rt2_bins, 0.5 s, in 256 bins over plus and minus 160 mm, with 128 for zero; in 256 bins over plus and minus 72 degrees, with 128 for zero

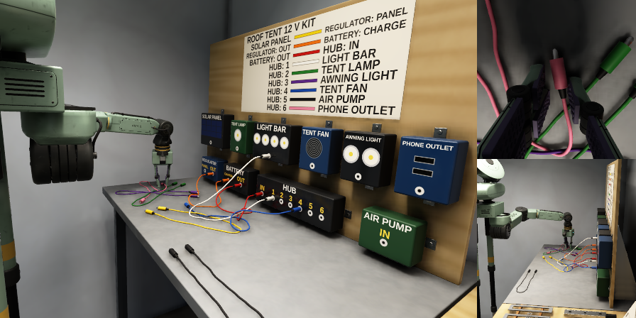R 634 489 20, 5 11 -99, 94 -35 0, 22. Base. Camera 172 -711 350, 58 80 -16, 81 -58 5

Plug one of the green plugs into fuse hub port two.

0 132 127 143 128 128 117 144 128 128 128
